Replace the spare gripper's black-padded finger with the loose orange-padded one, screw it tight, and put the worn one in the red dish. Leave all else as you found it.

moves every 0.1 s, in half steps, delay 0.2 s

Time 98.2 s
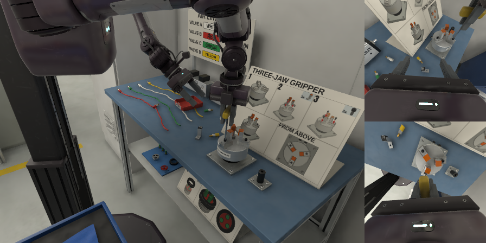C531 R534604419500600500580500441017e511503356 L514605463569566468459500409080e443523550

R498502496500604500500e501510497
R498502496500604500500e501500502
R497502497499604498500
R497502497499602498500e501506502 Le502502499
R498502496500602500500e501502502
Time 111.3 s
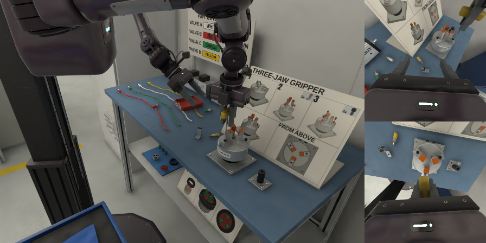C531 R534605419500600500565500424017e511504356 L514605463569566468459500409080e443523550

R499502498500606500500e502522495
R498502496500606500500e501508497
R498502496500608500500e501504502
R498502496499608498500e501502502
R498502496499606498500e501504502
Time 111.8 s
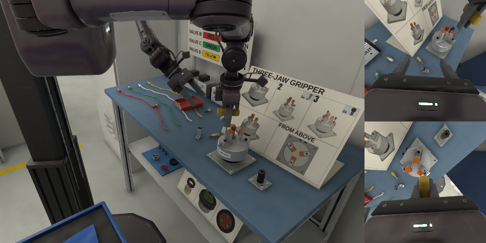C531 R534605419500600500469500405017e511508354 L514605463569566468459500409080e443523550

R498502496500606500500e501500502
R498502496500606500500e501498506
R498502496500606500500e501500506 Le506496499
R498502496500606500500e500504504
R498502496500606500500e500502504
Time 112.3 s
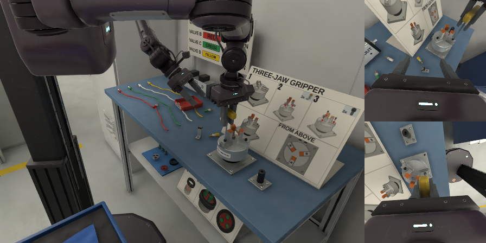C531 R534605419500600501403500476017e511507354 L514605463569566468459500409080e443523550

R498502496500606500500e501504506 Le504500498
R498502496500606500500e501502506 Le504502498
R497500497500598500500
R497494497500558500500
R498486496500508500500
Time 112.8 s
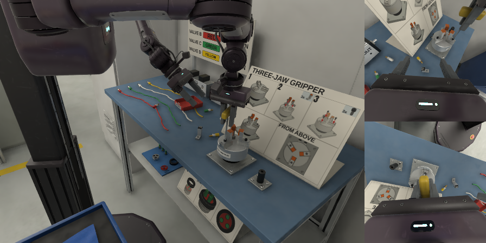C531 R534605419500600500427500568017e511508354 L514605463569566468459500409080e443523550

R497486497500454500500
R497492499499414498500
R497496499499400498500
R497498499498398501500
R499498498500396500500
